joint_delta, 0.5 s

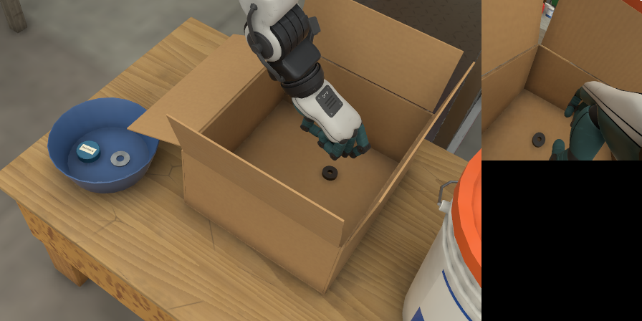R joints 1 85 14 101 -85 -23 -2, 674 102 466, -9 0 -100, 3 100 0, 25, tips 16 19 107, 16 75 107, 6 44 74, -10 40 66. Camera 1256 289 1197, -51 -32 -80, -58 81 5

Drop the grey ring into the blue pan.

R485535497467483498504501t500499500i500500500m500500500r500500500
